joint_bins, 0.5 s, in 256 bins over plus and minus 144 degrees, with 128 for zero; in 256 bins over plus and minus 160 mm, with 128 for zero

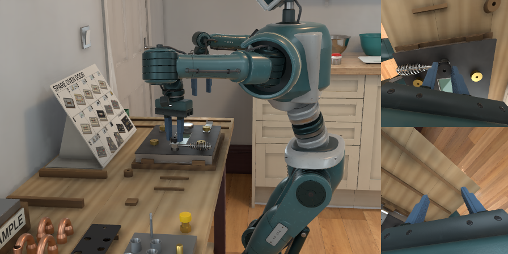R joints 74 67 -69 109 -94 97 67, 424 -330 128, 1 0 -100, -44 -90 -1, 70. L joints 100 50 -108 128 89 -79 158, 343 175 91, 0 2 -100, 99 -17 0, 29. Torso joints 395. Base. Camera -224 1559 558, 33 -90 -28, -94 -34 -2

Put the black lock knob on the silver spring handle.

128 128 128 128 128 128 128 161 128 128 128 127 128 128 127 43 128 128 128 128
